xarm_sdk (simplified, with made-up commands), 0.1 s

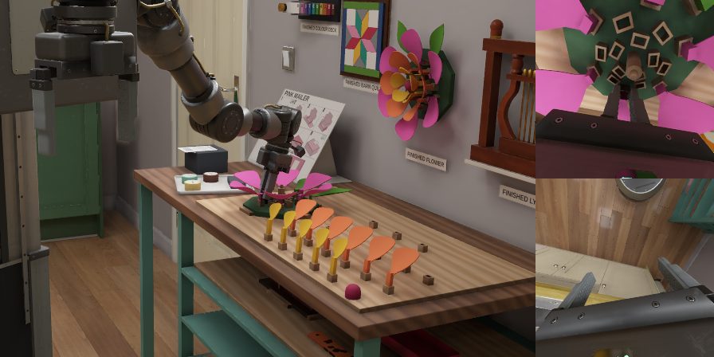R 505 -278 1261, 0 0 -100, 0 100 0, 110. L 0 780 899, -12 -23 -96, 88 -47 0, 17. Base. Camera 1203 -893 1432, -57 79 -23, 81 59 2
right.set_servo_cartesian([504.7, -277.7, 1260.7, 180.0, 0.0, 180.0])
right.set_gripper_position(850)
left.set_servo_cartesian([0.2, 780.4, 898.5, 180.0, 15.3, 62.1])
left.set_gripper_position(135)
base.move(0.0, 0.0, 0.0)

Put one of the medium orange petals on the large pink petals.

right.set_servo_cartesian([504.8, -278.2, 1260.5, 180.0, 0.0, 180.0])
left.set_servo_cartesian([0.9, 781.8, 907.3, 180.0, 15.2, 62.1])
